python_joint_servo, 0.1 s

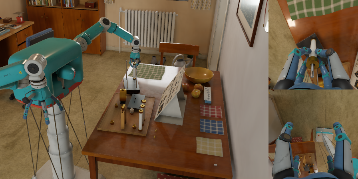R joints 87 101 -59 100 112 -110 -115, 359 -483 1209, -1 0 -100, -76 65 1, 126, tips 0 -73 123, 72 0 123, 0 72 123, -72 0 123. L joints 29 105 -69 73 -59 59 12, 261 734 908, -2 -1 -100, 73 68 -2, 18, tips 0 15 122, 16 0 122, 0 -16 123, -15 0 122. Torso joints 478. Base. Camera 1065 -1227 1847, -33 81 -48, 92 39 2
right.servo_j([1.511, 1.759, -1.035, 1.739, 1.955, -1.925, -2.016])
right.gripper.move(0.126)
right.move_thumb(0.000, -0.073, 0.123)
right.move_index(0.072, 0.000, 0.123)
right.move_middle(0.000, 0.072, 0.123)
right.move_ring(-0.072, 0.000, 0.123)
left.servo_j([0.505, 1.838, -1.209, 1.279, -1.023, 1.027, 0.214])
left.gripper.move(0.018)
left.move_thumb(0.000, 0.015, 0.122)
left.move_index(0.016, 0.000, 0.122)
left.move_middle(0.000, -0.016, 0.123)
left.move_ring(-0.015, 0.000, 0.122)
torso.move(0.478)
base.move(0.000, 0.000, 0.000)

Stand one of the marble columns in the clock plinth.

left.servo_j([0.506, 1.837, -1.210, 1.278, -1.024, 1.028, 0.214])
left.gripper.move(0.023)
left.move_thumb(0.000, 0.018, 0.122)
left.move_index(0.019, 0.000, 0.122)
left.move_middle(0.000, -0.019, 0.123)
left.move_ring(-0.018, 0.000, 0.122)
